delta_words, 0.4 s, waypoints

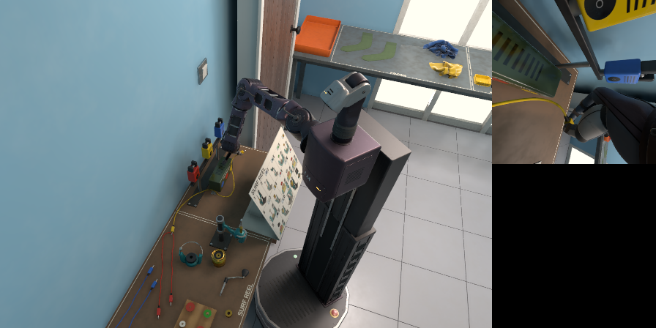R -8 1259 1201, 58 79 21, -54 18 82, 1, tips 14 30 104, 13 49 105, 6 38 53, -9 36 47, -18 35 43. Base. Camera 1373, 1 74 67, 100 -2 0

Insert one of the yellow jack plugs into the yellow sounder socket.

R right 17 down 25 near 17 tipnear 4 ccw 22 tipright 2 close 1t502517494i503484493m500500500r500500500l501500500 B500500500
